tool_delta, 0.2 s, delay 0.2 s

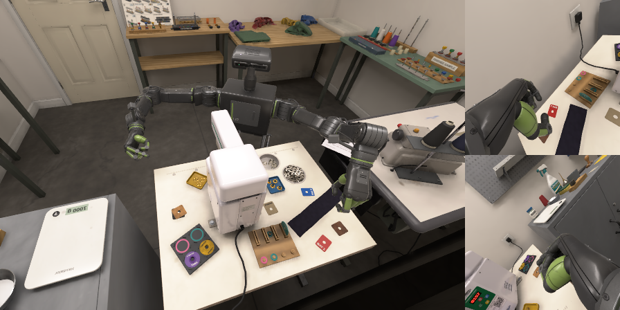R -305 609 550, 81 18 -57, -58 0 -82, 0, tips 21 44 80, 17 48 125, 6 44 74, -10 40 66, -22 39 60. L 347 568 340, -17 99 0, 11 2 99, 17, tips 17 -25 107, 17 -69 108, 7 -44 74, -10 -40 66, -22 -39 60. Base. Camera 1515, 3 73 68, 100 -4 0

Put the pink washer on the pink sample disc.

R500500500500500500500t500500500i500500500m500500501r500500500l500500500 L500500499500500500499t501500500i500500500m500500500l500500500 B544519400
